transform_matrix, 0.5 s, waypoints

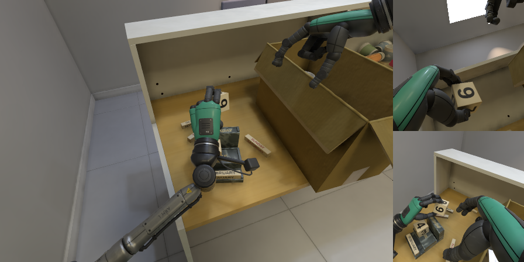R 598 -69 292, -26 40 -88, 69 71 13, 80, tips 15 -1 124, 23 94 125, 7 94 125, -10 40 66, -21 39 60. L 615 105 172, 96 8 -26, -24 -16 -96, 45, tips 15 -16 124, 24 -76 126, 7 -76 126, -10 -42 56, -22 -41 51. Base. Head 16 31. Camera 175 24 482, 70 23 -68, 27 -96 -6
right matrix: -0.678 0.689 -0.256 0.598 0.572 0.713 0.405 -0.069 0.461 0.128 -0.878 0.292; gripper: 0.080; thumb: 0.015 -0.001 0.124; index: 0.023 0.094 0.125; middle: 0.007 0.094 0.125; ring: -0.010 0.040 0.066; little: -0.021 0.039 0.060
left matrix: 0.119 -0.244 0.962 0.615 -0.984 -0.157 0.082 0.105 0.132 -0.957 -0.259 0.172; gripper: 0.045; thumb: 0.015 -0.016 0.124; index: 0.024 -0.076 0.126; middle: 0.007 -0.076 0.126; ring: -0.010 -0.042 0.056; little: -0.022 -0.041 0.051
base: 0.000 0.000 0.000
head: 0.274 0.549

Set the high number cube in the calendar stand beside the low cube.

right matrix: -0.411 0.836 -0.363 0.657 0.683 0.546 0.485 -0.018 0.604 -0.048 -0.795 0.277; ring: -0.010 0.041 0.066
left matrix: 0.052 -0.002 0.999 0.600 -0.932 -0.359 0.048 0.052 0.359 -0.933 -0.020 0.198; gripper: 0.030; thumb: 0.016 -0.037 0.120; index: 0.023 -0.067 0.124; middle: 0.006 -0.066 0.123
base: 0.000 0.000 -0.001
head: 0.269 0.549
